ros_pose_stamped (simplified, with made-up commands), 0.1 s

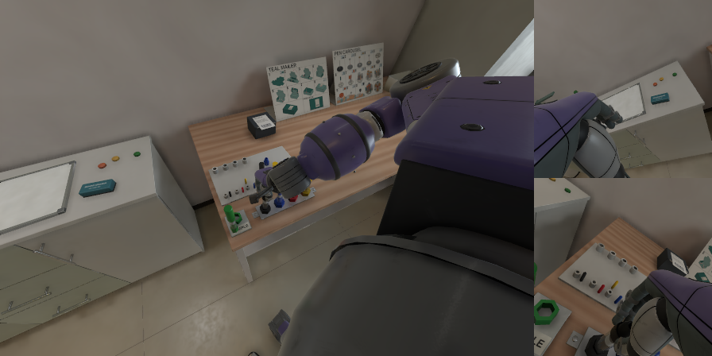R 343 -281 98, 0 1 -100, 93 -38 0, 15, tips 9 31 124, 24 58 125, 7 64 125, -10 43 55. L 446 265 446, 0 0 -100, -100 0 0, 96, tips 15 12 123, 21 -106 124, 4 -106 125, -13 -107 122. Base. Head -45 50. Camera 103 -54 577, 45 -45 -77, -71 -71 0
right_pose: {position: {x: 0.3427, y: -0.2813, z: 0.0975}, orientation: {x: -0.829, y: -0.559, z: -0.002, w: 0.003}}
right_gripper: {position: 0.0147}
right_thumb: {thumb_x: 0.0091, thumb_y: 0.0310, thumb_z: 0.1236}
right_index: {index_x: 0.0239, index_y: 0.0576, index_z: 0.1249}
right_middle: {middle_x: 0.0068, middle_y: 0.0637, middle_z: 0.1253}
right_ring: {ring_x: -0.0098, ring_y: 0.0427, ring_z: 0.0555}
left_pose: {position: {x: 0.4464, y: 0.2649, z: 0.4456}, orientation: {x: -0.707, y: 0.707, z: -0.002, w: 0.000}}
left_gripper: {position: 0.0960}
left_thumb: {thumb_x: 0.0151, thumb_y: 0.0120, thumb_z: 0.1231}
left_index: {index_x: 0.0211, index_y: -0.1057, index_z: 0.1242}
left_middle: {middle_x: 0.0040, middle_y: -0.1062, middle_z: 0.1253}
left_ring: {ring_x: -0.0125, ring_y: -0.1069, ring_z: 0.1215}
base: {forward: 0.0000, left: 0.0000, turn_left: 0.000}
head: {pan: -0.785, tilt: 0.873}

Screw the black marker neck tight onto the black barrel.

right_pose: {position: {x: 0.3427, y: -0.2830, z: 0.0975}, orientation: {x: -0.885, y: -0.465, z: 0.001, w: -0.003}}
right_gripper: {position: 0.0002}
right_thumb: {thumb_x: 0.0221, thumb_y: 0.0620, thumb_z: 0.1106}
right_index: {index_x: 0.0209, index_y: 0.0446, index_z: 0.1199}
right_middle: {middle_x: 0.0048, middle_y: 0.0457, middle_z: 0.1173}
right_ring: {ring_x: -0.0098, ring_y: 0.0423, ring_z: 0.0555}
left_pose: {position: {x: 0.4465, y: 0.2645, z: 0.4452}, orientation: {x: -0.707, y: 0.707, z: -0.001, w: 0.000}}
base: {forward: 0.0000, left: -0.0001, turn_left: 0.000}
